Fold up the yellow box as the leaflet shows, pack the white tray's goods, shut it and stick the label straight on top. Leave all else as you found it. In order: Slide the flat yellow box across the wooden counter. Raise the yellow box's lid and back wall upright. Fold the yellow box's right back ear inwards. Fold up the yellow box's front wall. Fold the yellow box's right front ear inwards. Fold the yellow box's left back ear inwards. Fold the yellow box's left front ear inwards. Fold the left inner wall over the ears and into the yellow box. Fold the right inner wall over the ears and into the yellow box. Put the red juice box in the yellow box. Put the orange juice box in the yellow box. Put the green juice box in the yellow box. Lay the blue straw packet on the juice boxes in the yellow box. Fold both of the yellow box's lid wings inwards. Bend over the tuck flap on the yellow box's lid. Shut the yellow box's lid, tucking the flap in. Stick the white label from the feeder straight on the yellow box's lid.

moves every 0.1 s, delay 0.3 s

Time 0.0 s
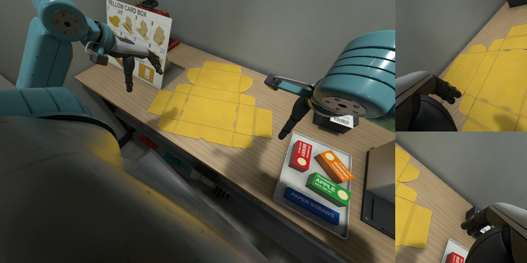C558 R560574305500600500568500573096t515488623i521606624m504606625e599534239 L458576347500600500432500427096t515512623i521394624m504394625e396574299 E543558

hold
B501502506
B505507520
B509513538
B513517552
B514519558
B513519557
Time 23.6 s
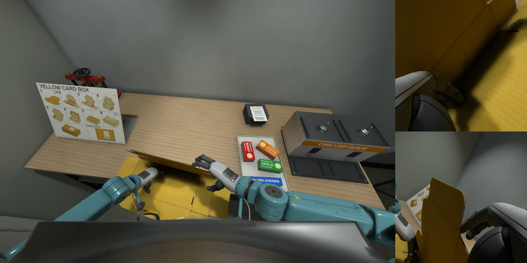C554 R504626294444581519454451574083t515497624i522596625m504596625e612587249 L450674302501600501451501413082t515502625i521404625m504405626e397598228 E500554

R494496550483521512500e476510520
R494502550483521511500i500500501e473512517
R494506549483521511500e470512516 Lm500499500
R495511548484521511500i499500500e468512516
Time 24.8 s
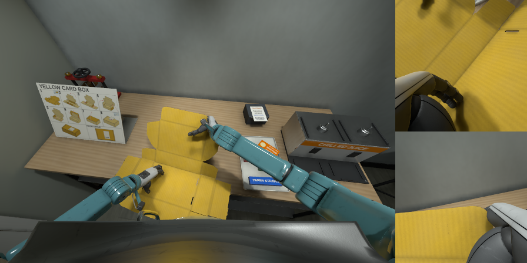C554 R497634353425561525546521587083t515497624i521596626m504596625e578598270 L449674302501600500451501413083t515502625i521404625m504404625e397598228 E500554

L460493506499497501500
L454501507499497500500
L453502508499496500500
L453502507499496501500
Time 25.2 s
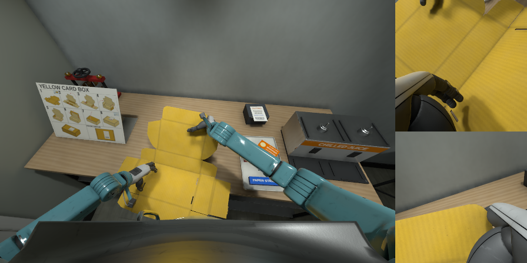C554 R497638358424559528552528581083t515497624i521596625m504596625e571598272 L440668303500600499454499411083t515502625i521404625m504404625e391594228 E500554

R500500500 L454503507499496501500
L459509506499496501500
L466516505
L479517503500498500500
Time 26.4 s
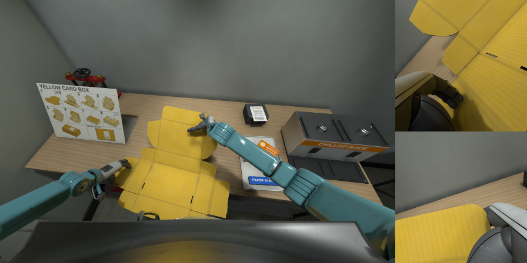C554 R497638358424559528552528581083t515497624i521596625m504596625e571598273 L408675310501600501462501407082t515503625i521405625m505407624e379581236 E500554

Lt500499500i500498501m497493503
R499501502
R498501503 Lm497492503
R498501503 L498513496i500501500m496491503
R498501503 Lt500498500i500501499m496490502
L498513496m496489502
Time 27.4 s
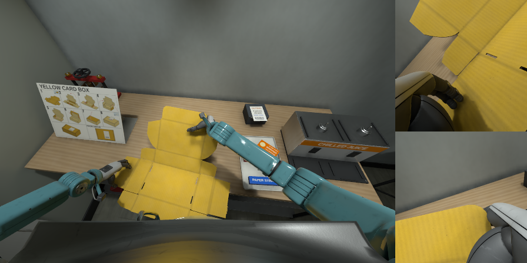C554 R497638359424559528552528581083t515497624i521596625m504596625e570598273 L408675309501600502462502408082t515503624i521404625m505407625e378581236 E500554

R539496472499510501500e532507468
R533486475500507500500 Lm495486502
R519474482501500497500
R505470485502491494500 Lt500499500m495486501
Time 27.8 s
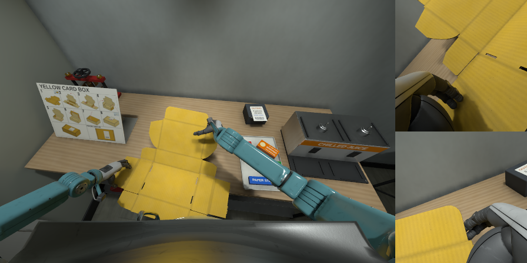C554 R507638352427559534559529575083t515497624i521596625m504596625e576601266 L408675309501600502462502408082t515502624i521404625m504406625e378581236 E500554

R496483482503482489500 Lm495485501
R493499477504475485500e525485507
R492506475505472484500e524483509 Lm495484501
R492508475505472483500 Lt501500500
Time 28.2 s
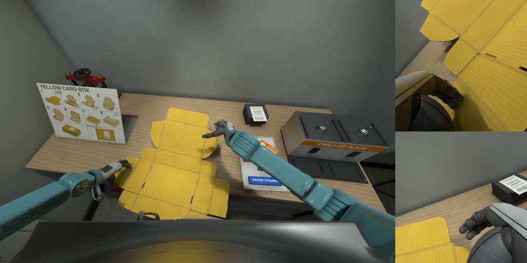C554 R514628343429563532557524579083t515497624i521596625m504596625e588600260 L408675309501600502462502408081t515502625i521404625m504406625e378581236 E500554

R491507475505472483500 Lt501500500m495483501
R490509474504473484500
R489515472504476486500
R487522471503481489500 Lm496485500
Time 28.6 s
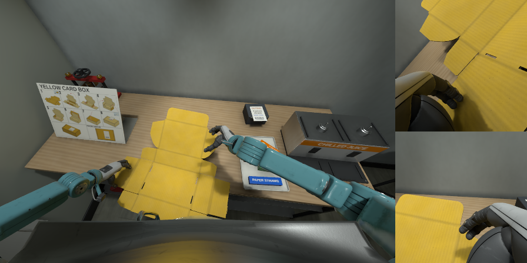C554 R512630330438578511525506597083t515497624i521596625m504596625e597593263 L408675309501600502462502408081t515502624i521404625m504406625e378581236 E500554

R485531470501489494500e493509492 Lt499500500
R483538471e488516484 Lm497491500
R483541471e485520478 Lm498494500
R483541471e483521475 Lt498500500m499498501
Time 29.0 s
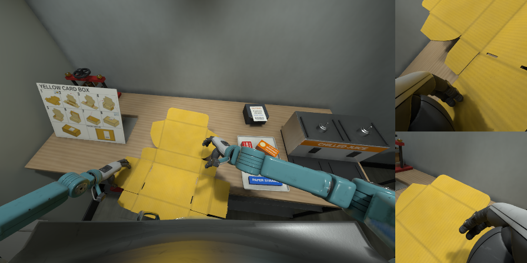C554 R508638317452588498494499600083t515497624i521596625m504596625e600591264 L408675310501600502462503407086t516502624i521404625m502398626e378581236 E500554

R483541470e481519475 Lm500500501
R484542474e480517477 Lm500502501
R489546485e480514482 Lm500504502
R495543497e482510490 Lt497499500m501506502
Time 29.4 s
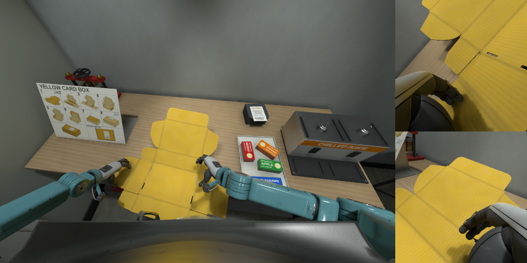C554 R501655304453588497493499600083t515497624i521596625m504596625e594598256 L408675310501600502463502407088t516503624i521404625m502394625e379581236 E500554

R500525508500499500500 Lt497498500m501507502
R502508514500498500500 Lm501509502
R503501517500497500500 Lm501510502
R503501517500496499500 Lt496497500m501511502
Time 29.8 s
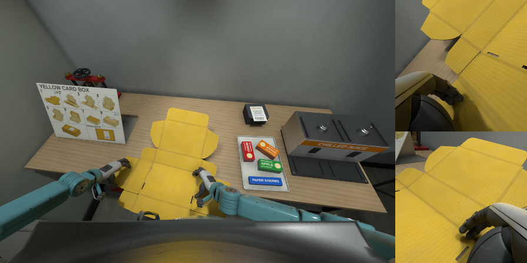C554 R497673298452588497493500600083t515497624i521596625m504596625e585604249 L408675310501600502463502407089t516504624i521404625m503396625e379581236 E500554

R503500517500495499500m500503501 Lm501513502
R503501518500495500500m499505501 Lt496496500m501514502
R503501518499495500500m499506501 Lt496496501m502515503
R503495515499496499500m499507500 Lm502516503
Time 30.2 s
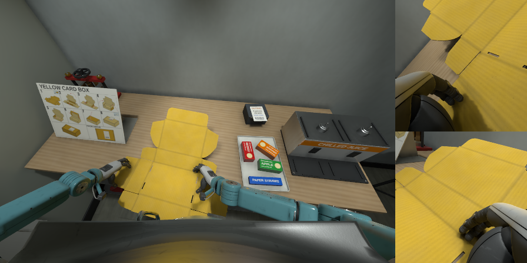C554 R498673304453588495487499599081t515497624i521596625m505592625e585603253 L408675310501600502463502407088t516504624i521404625m503397624e379581236 E500554

R503476509m499509500 Lm502517502
R503459507500499500500e520483516 Lm502518501
R506454515m500501500e521478522 Lm502518501
R509457526m500497500e518475526 Lt497496500m503519501
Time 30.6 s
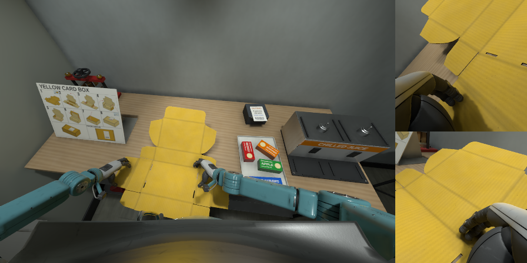C554 R500671310454588492481499598083t515497624i521596625m504595625e586600261 L408675311501600502463502407087t515503624i521404625m503398625e379582236 E500554

R511458532e515473526
R511458532e513472525 Lt497495500m502517501
R511458532m500499500e512471523
R510460532499503501500e509474519 Lt497495501m501517502
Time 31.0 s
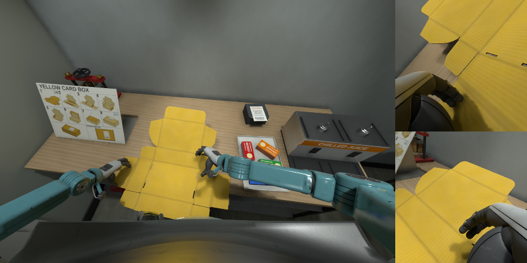C554 R503652318453588492480499598084t515497624i521596625m504598625e594591269 L408675311501600502463502407085t515503624i521404625m504403625e379581236 E500554

R509468534497511506500 Lt497494501
R507477533495519511500 Lm501518502
R505486531494524514500
R504492530493527515500
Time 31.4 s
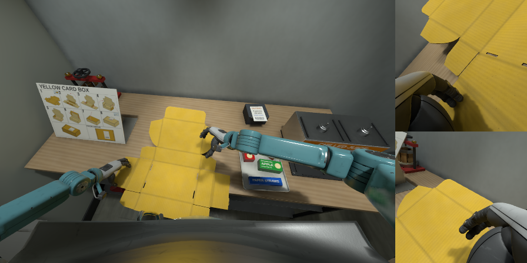C554 R508635331451587492484500599084t515497624i521596625m504596625e599580278 L408675311501600502463502407085t515504624i521404625m504403625e379582236 E500554

R504495529493528516500 Lt498493500
R503495528493529516500e484518493 Lm501518500
R502496528493529516500e480518496
R500504526494525514500e476518496 Lt498492501
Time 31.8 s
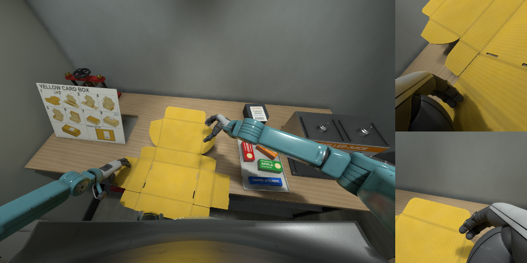C554 R510628345434575505519510598084t515497624i521596625m504596625e598583277 L408675311501600503463503407085t515504624i521404625m504403626e379582236 E500554

R497526518497516508500e475517494
R495538510499507503500
R496527504 Lt498492501
Lm500515501
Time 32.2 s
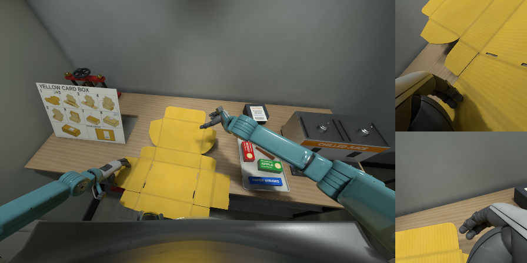C554 R511628356425561526549526583084t515497624i521596625m504596625e589590275 L408675311501600502463502407083t515503624i521404625m505406625e379582235 E500554

R499501501 Lm500514501
hold
R499505502498503501500 Lt499491501
R499517507493511505500 Lm501513502
R496527511489518508500
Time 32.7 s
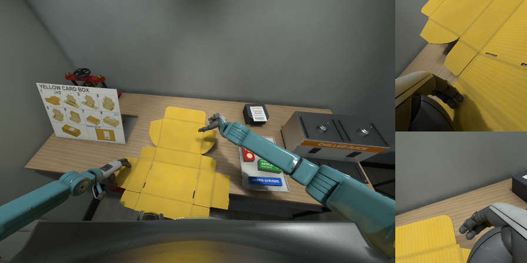C554 R510637358425560528552527581084t515497624i521596625m504596625e584594273 L408675311501600502463502407083t514503624i521404625m504406625e379582236 E500554

R489527512489518508500
R482521512491514506500 Lt499491502m500513502
R473512511495508503500e466498511
R470499504501500499500 Lm500512501
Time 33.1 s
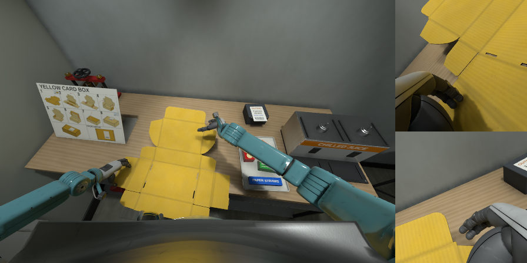C554 R509643361425557534560538570084t515497624i521596625m504596625e577597273 L408675311501600502463502407083t515503624i521404625m504405625e379581236 E500554

R480479488509489493500 Lm500512501
R492464472515481488500 Lt500491501
R498460461517478486500 Lm500511502
R498463456518477486500e544497487 Lt500491500
